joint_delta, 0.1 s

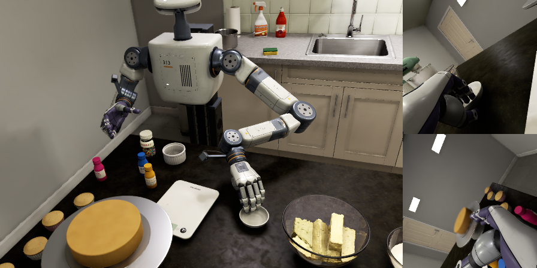R joints 17 27 -32 142 -4 -58 136, 494 -50 222, 52 85 10, 85 -50 -19, 96, tips 15 -12 123, 21 106 124, 4 106 125, -13 107 122, -28 104 102. L joints 27 58 -39 114 -4 -79 80, 584 408 22, 40 28 -87, -71 -50 -49, 17, tips 15 -31 125, 21 -63 126, 4 -64 125, -12 -64 122, -27 -66 109. Torso joints 698. Camera 1301 602 749, -78 -35 -52, -36 93 -8

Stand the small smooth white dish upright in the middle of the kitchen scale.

L499500499499498501501492t500496500i500505500m500505500r500505500l500505500
